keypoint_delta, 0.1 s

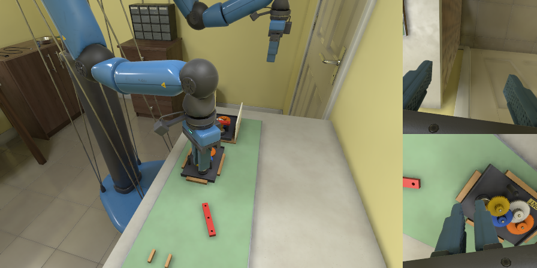R -6 383 389, 0 100 0, -50 0 86, 16. L 271 252 840, 0 100 0, 36 0 93, 94. Base. Camera 1312, -1 60 80, 100 2 0

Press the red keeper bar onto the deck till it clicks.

R506507451509500464490500535 L500500499 B500500500
